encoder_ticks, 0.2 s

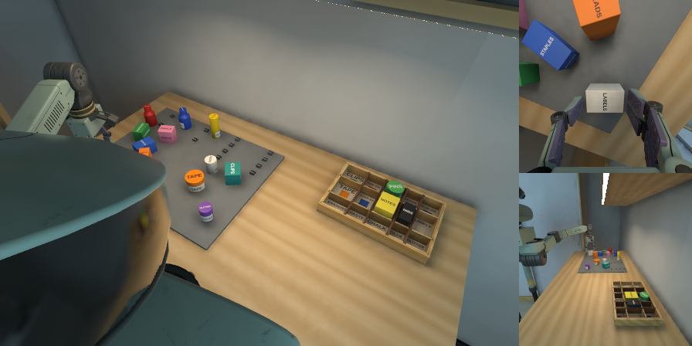R joints -86 99 83 67 84 100 92, 610 492 69, 0 -1 -100, -96 -26 0, 71. Torso joints 568. Base. Camera 143 -173 677, 65 25 -71, 35 -94 0
1065,3176,2989,2816,3002,3188,3100,71,568,0,0,2048

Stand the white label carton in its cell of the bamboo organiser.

1062,3167,2996,2825,3009,3178,3094,71,568,0,0,2048
